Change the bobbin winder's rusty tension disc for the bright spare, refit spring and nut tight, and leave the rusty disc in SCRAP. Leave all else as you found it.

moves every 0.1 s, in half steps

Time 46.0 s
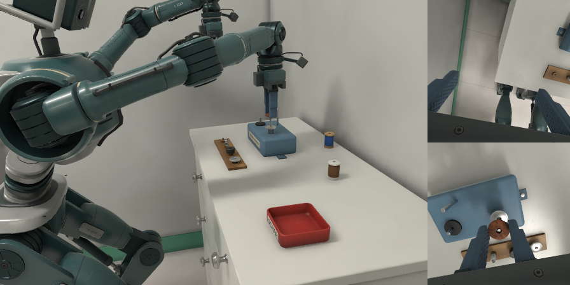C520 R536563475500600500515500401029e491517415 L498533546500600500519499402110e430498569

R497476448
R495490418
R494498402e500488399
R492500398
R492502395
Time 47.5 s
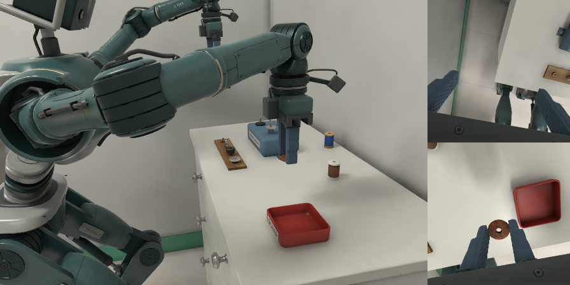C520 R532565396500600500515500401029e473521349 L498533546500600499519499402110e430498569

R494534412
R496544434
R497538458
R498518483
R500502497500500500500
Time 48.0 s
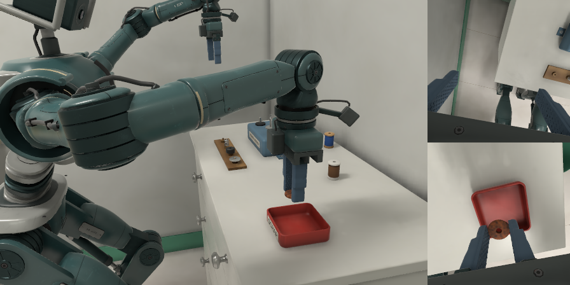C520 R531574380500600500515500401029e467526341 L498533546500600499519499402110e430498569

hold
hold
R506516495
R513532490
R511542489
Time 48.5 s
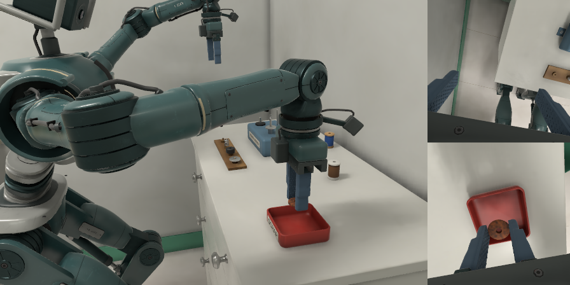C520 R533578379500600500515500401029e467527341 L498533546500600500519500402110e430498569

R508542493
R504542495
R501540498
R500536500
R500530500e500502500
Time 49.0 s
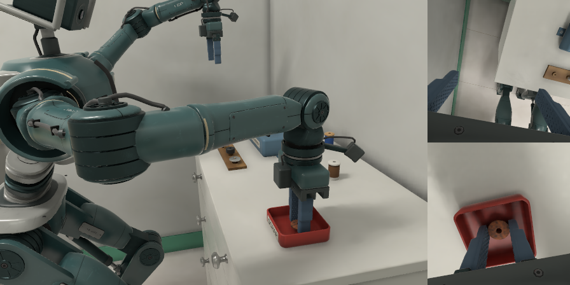C520 R534589378500600500515500401029e468531341 L498533546500600500519499402110e430498569

R500518500
hold
hold
R498504499499500502512
hold
hold
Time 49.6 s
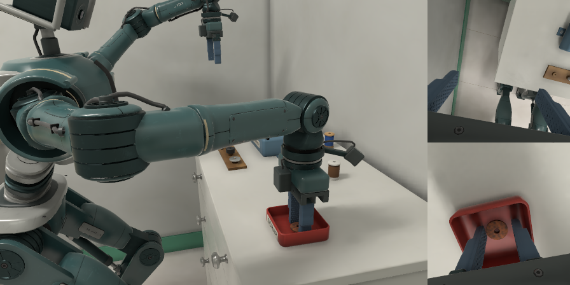C520 R534590378500600500515500401041e468531341 L498533546500600499519499402110e430498569

hold
R498500499
R500478500
R499452504500500500500
R492440527
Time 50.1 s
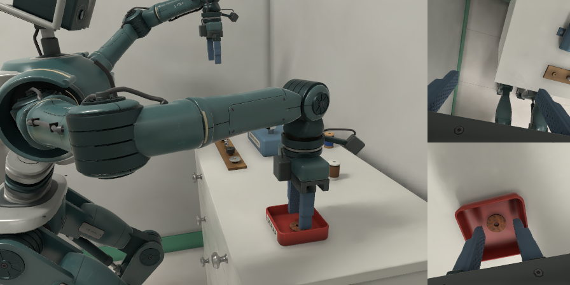C520 R534583379500600500515500401041e468529341 L498533546500600500519499402110e430498569

R484446551
R477458573
R473470588
R472482595e527478531
R470488598
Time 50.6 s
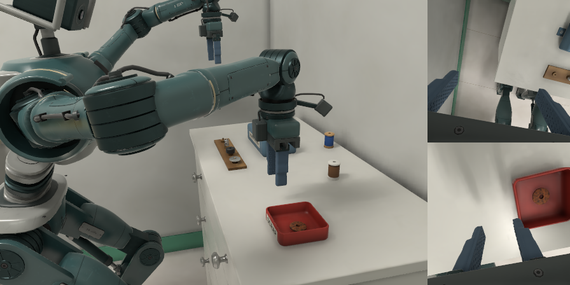C520 R526574401500600500515500401041e472524347 L498533546500600500519500402110e430498569

R468492597
R468496597
R470500598
R470502598
R468508597e533484558
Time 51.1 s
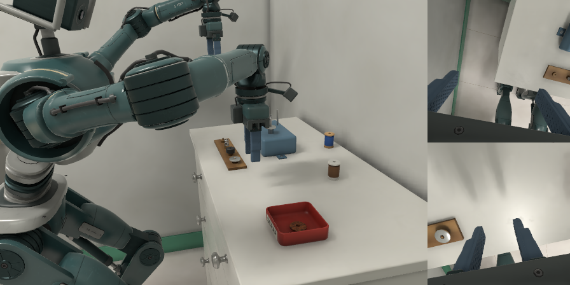C520 R517574428500600500515500401041e481521359 L498533546500600500519500402110e430498569

R470510595
R471516594
R472524592501500498500
R477534576
R483540555
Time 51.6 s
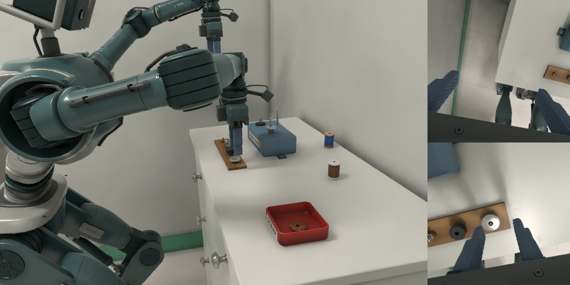C520 R509581452500600500515500401041e490520378 L498533546500600500519500402110e430498569

R491528525
R498510506
R500500500
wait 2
R501506498
R504514498
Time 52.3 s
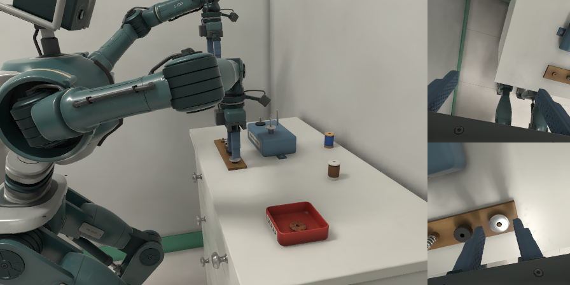C520 R508584454500600500515500401041e491522380 L498533546500600500519499402110e430498569

R504518498
R501516498
R500508500
hold
hold
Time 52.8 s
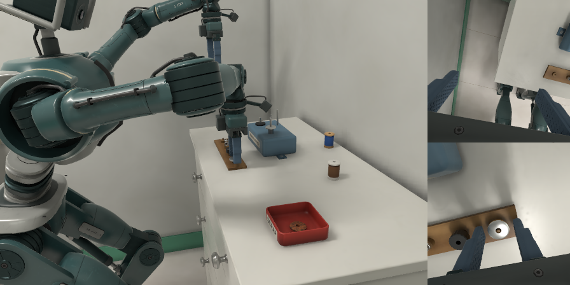C520 R509587454500600500515500401041e491524380 L498533546500600500519499402110e430498569

R500500500500500500460
hold
hold
hold
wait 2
R500492500
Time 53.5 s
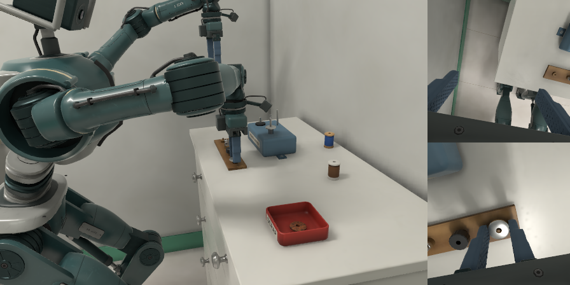C520 R509587454500600500515500401029e491524380 L498533546500600500519499402110e430498569

R500478500
R503456502e496476505
R510436507e496468512
R522426517e497466523
R536428528e501470538
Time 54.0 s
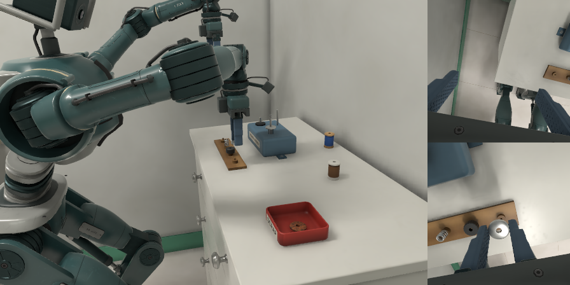C520 R511573456500600500515500401029e490517383 L498533546500600500519500402110e430498569

R549440538e504478554
R559452545e506486568
R565466550e506494578
R570478554e503500588
R567490551
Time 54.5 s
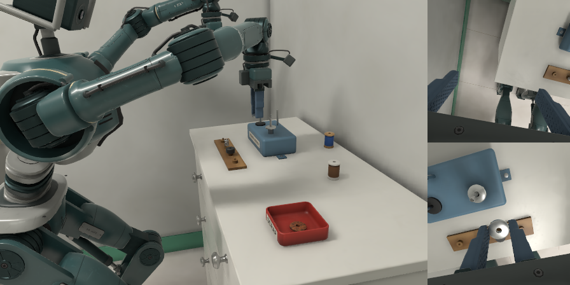C520 R527561469500600500515500401029e491514403 L498533546500600500519500402110e430498569

R557502544
R541506529
R519504512
hold
hold
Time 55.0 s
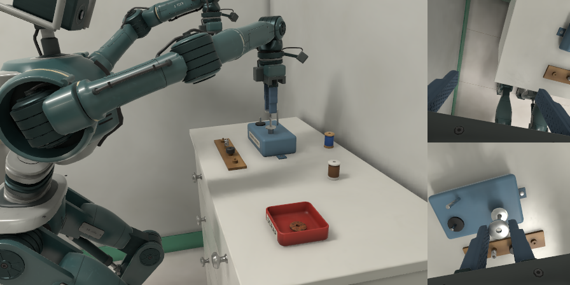C520 R536561475500600500515500401029e490516416 L498533546500600500519500402110e430498569

hold
R503506500
R503510500
R502516501
R500518500
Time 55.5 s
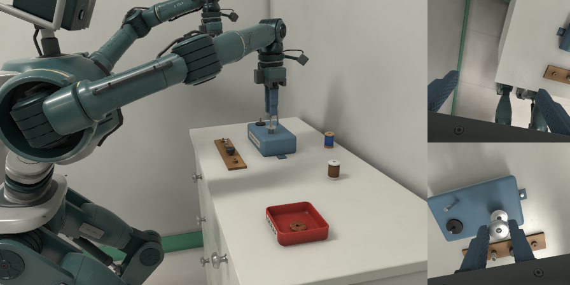C520 R536563475500600500515500401029e491517416 L498533546500600500519499402110e430498569

R500512500
hold
hold
R500504500
R500510500
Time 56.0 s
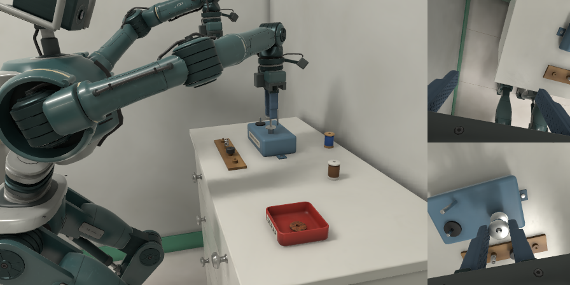C520 R536565475500600500515500401029e491518415 L498533546500600500519499402110e430498569

R500514500
R500512500
R500508500
hold
hold
hold
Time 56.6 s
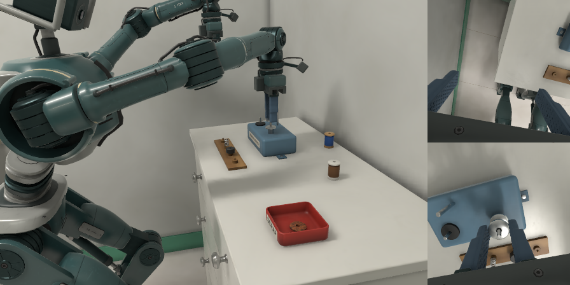C520 R536568475500600500515500401029e491519414 L498533546500600500519499402110e430498569

R500510500
R500518500
R500522500
R500520500
R500514500
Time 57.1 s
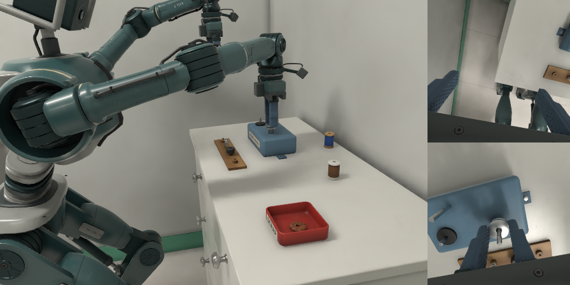C520 R536572475500600500515500401029e492521414 L498533546500600500519499402110e430498569

hold
hold
R500506500499500502510
R500506500499500502505
R500504500
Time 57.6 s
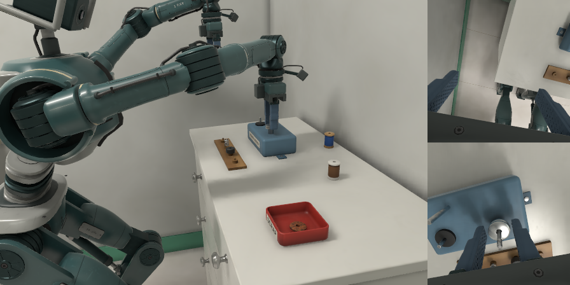C520 R536573475500600500515500401037e492522414 L498533546500600500519499402110e430498569

hold
R500494500
R500480500
R500462500
R500454500
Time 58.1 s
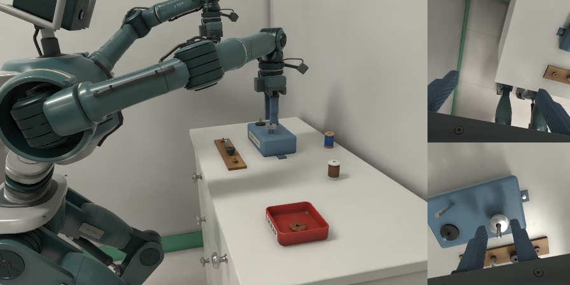C520 R536567475500600500515500401034e492520415 L498533546500600500519499402110e430498569

R495456504
R465470509
R435488513
R412506516
R405522518
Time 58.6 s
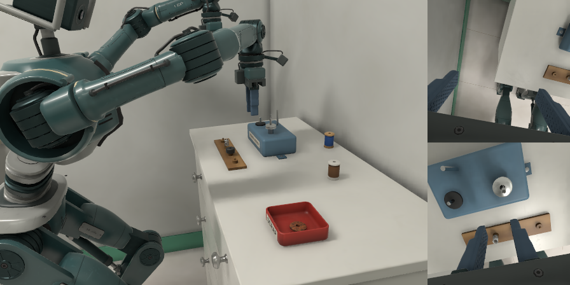C520 R520563478500600500515500401034e491515410 L498533546500600499519499402110e430498569

R408540518500500500500e501496476
R417556517
R440568512
R468568506
R486542502
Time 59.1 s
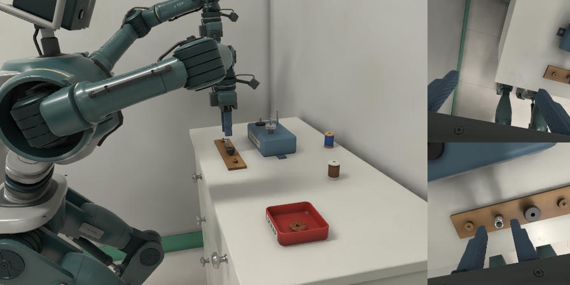C520 R504579481500600499515499401034e492518407 L498533546500600499519499402110e430498569

R496514499
hold
hold
R502508501
R500516500
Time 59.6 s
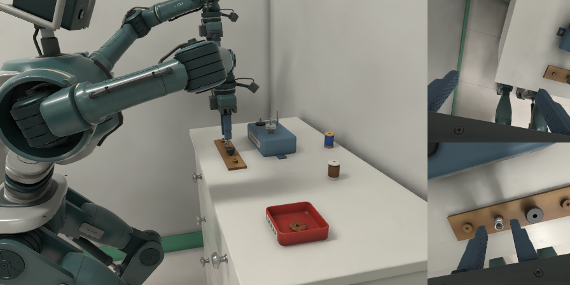C520 R504580481500600500515500401034e493520406 L498533546500600500519499402110e430498569

R500530500
R500536500
R500524500
R500508500
hold
hold
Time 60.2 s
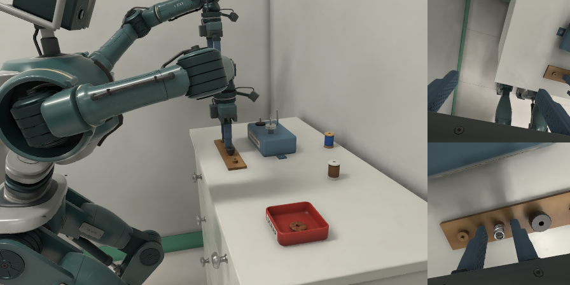C520 R504587481500600500515500401034e493523407 L498533546500600500519499402110e430498569

R500500500500500500466
hold
hold
hold
hold
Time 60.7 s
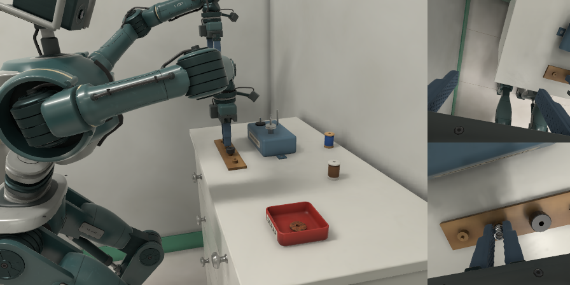C520 R504587481500600500515500401013e493523407 L498533546500600500519499402110e430498569

hold
R500492500
R500478500
R506454499
R517424498
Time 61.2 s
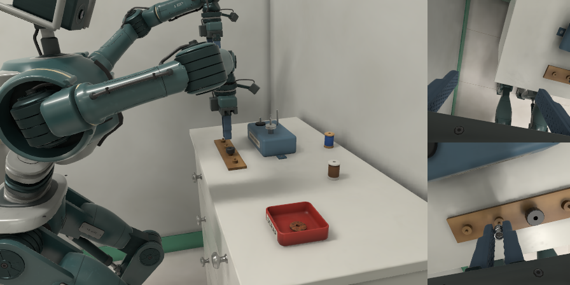C520 R505579481500600500515500401013e493520406 L498533546500600500519499402110e430498569

R536414492
R561420486
R581438484
R596456483
R595476482
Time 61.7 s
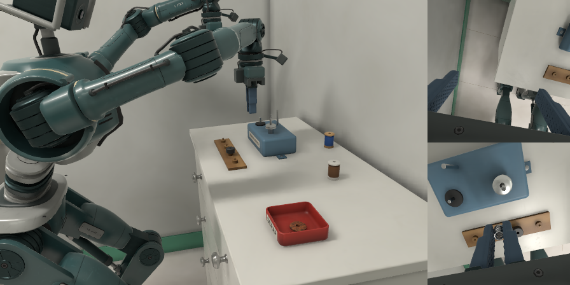C520 R525561477499600500515500401013e491515410 L498533546500600500519500402110e430498569

R586494483
R564502489
R529504495
hold
hold
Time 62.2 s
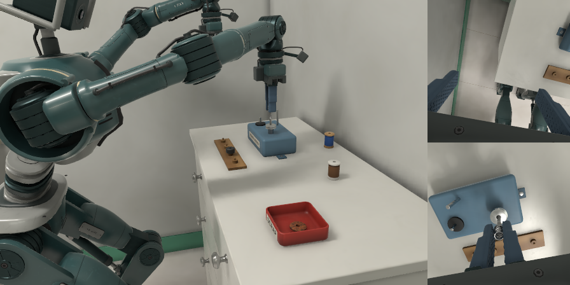C520 R536561475500600500515500401013e491517416 L498533546500600500519500402110e430498569

hold
R500504500
R500510500
R500524500
R500536500
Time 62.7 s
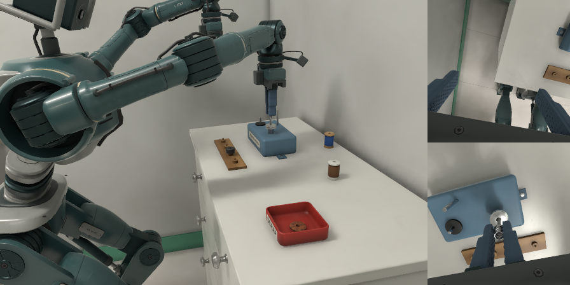C520 R536565475500600500515500401013e491518415 L498533546500600500519499402110e430498569

R501540498
R500538500
R500522500
R500508500
hold
hold
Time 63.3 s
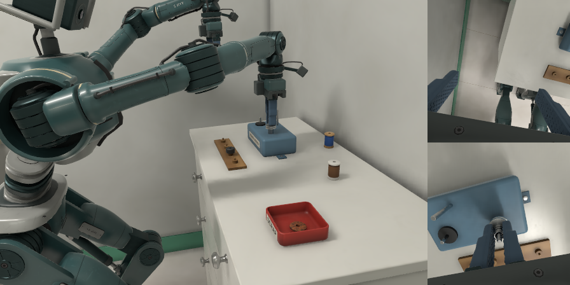C520 R536570475500600500515500401013e492521414 L498533546500600500519499402110e430498569

R500506500500500500525
hold
R500504500
hold
hold
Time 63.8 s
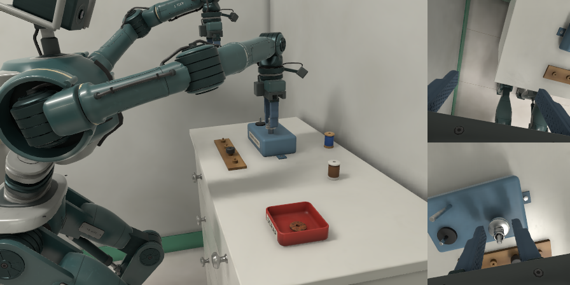C520 R536571475500600500515500401038e492522414 L498533546500600499519499402110e430498569

hold
R500480500
R500448500
R482442497e492464494
R450468489e497468458
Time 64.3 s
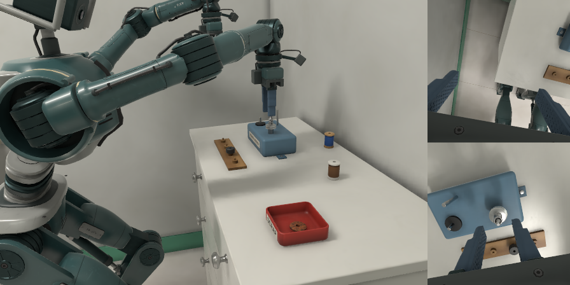C520 R533562475501600500515500401038e491517414 L498533546500600499519499402110e430498569

R425498480e502478431
R408518475
R406538478
R413558481
R435572483
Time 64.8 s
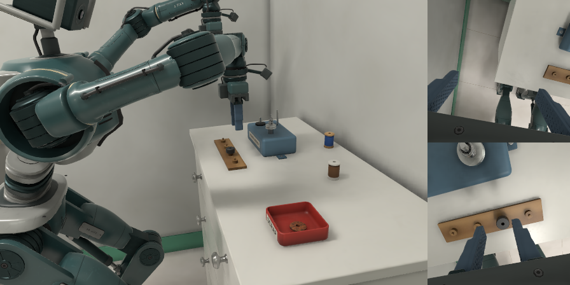C520 R510572468501600500515500401038e492515396 L498533546500600499519499402110e430498569

R460576490
R481558495
R494528498
hold
hold
hold
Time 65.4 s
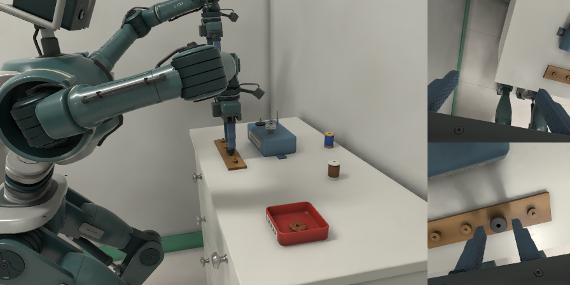C520 R506582467500600500515500401038e493520393 L498533546500600500519499402110e430498569

R499506502
R499516502
R500528500
R500532500
R500522500
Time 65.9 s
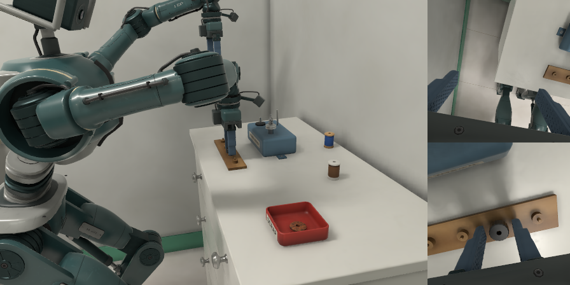C520 R506588467500600500515500401038e493523393 L498533546500600500519499402110e430498569

hold
hold
R500500500500498500462
hold
hold
hold
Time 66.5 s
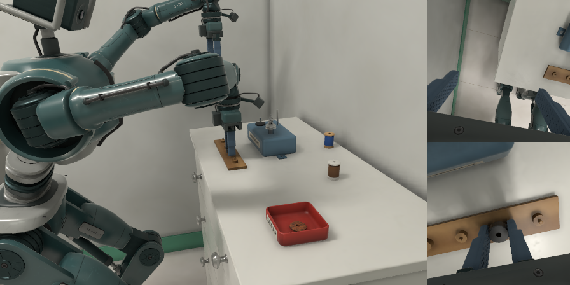C520 R506588467500600500516500401025e494524393 L498533546500600500519499402110e430498569

R500496500
R500484500
R502466501
R510438503e494468505
R524418505e491460511
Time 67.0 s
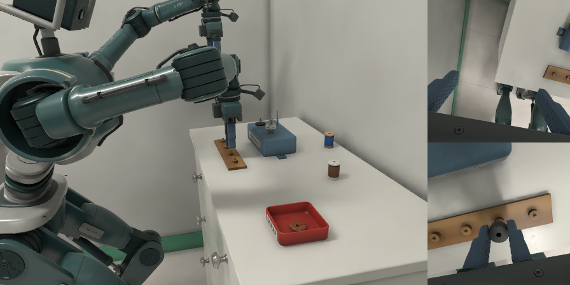C520 R507580468500600500515500401024e493520393 L498533546500600500519500402110e430498569

R545416510e493466522
R566428516e495476539
R584446522
R591464522500502500500
R588486520
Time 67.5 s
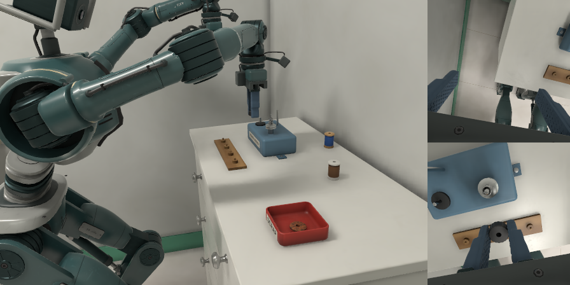C520 R526562473499600500515500401024e491515406 L498533546500600500519500402110e430498569

R577500518
R544506511
hold
R502502497
hold
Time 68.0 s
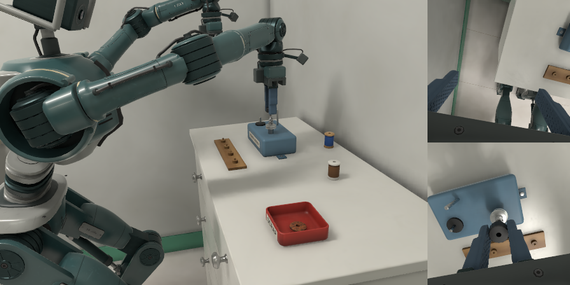C520 R536562475500600500515500401024e491517416 L498533546500600500519500402110e430498569

R500502500
R499506502
R500510500
R500518500
R500522500
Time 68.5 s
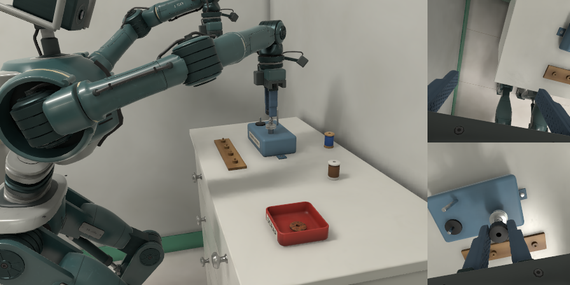C520 R536564475500600500515500401024e491518415 L498533546500600500519499402110e430498569

R500514500
hold
hold
R502504501500544500500
R502504501498590499500
